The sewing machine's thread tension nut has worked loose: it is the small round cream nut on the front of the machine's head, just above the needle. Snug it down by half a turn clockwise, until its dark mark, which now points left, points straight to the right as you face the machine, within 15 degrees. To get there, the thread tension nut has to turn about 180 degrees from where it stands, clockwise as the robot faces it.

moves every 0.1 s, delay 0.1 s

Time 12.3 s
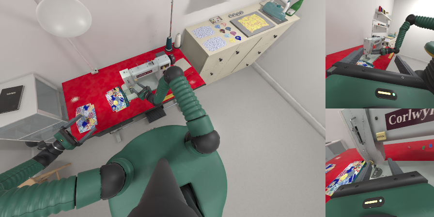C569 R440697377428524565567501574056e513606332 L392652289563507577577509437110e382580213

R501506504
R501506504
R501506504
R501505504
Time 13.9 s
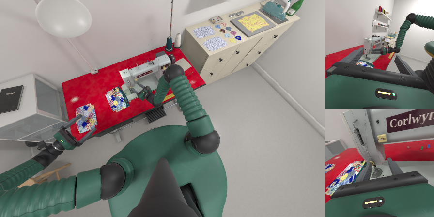C569 R441695375429526566568500573056e513603331 L392652288563507577577509437110e382580212

R500503505
R501504505
R501506505
R501508504
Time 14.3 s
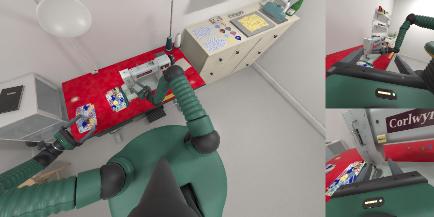C569 R440695377428525565567500574056e513604332 L392652289563507577577509437110e382580213

R501509504
R501509505
R500507505
R500506505
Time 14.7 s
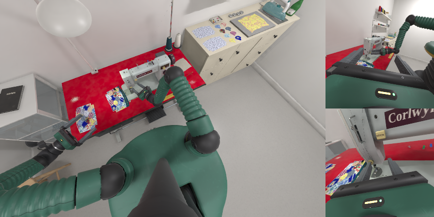C569 R440697376428524565567501574057e513606332 L392652289563507577577509437110e382580213

R500505505
hold
hold
hold
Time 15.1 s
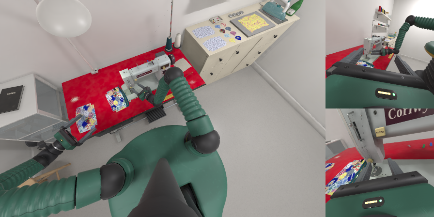C569 R440698376428525565567501574056e513607332 L392652289563507577577509437110e382580213

hold
hold
R503499498
R505496492
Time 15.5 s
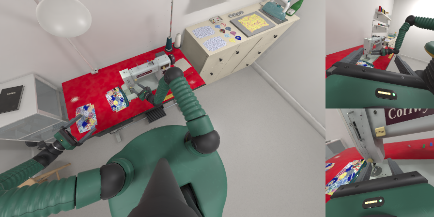C569 R440698376428525565567500574056e513607332 L392652289563507577577509437110e382580212

R509495486
R513494482500501500526e497494498
R518493478e500493499
R521491476500500500540
